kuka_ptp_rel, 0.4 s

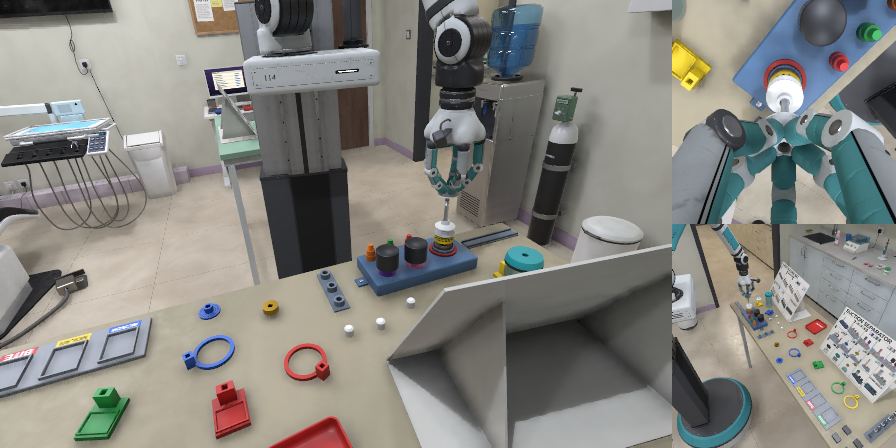R joints -35 39 112 0 28 -144, 457 284 1040, 0 0 -100, -100 1 0, 12, tips 0 -13 146, 13 -5 145, 8 11 145, -9 11 146, -13 -4 145. Torso joints 914. Base. Camera 1064 8 1319, -87 7 -48, 12 99 -7

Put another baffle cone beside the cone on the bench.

PTP_REL {A1 -3.90, A2 3.60, A3 -6.91, A4 -0.10, A5 3.10, A6 -0.01}
GRIP(0.0)
